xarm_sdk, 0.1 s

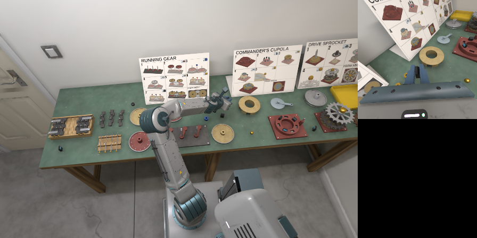R -227 -559 147, -65 -53 -54, -63 78 0, 11. Base. Camera 97 170 1127, -2 -53 -84, -100 8 -3
arm.set_servo_cartesian([-226.6, -558.8, 146.9, 180.0, -57.1, -141.3])
arm.set_gripper_position(85)
base.move(0.0, 0.0, 0.0)

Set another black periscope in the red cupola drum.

arm.set_servo_cartesian([-280.1, -545.3, 144.8, 179.1, -57.1, -148.5])
arm.set_gripper_position(3)
base.move(-0.1, 0.0, 0.0)
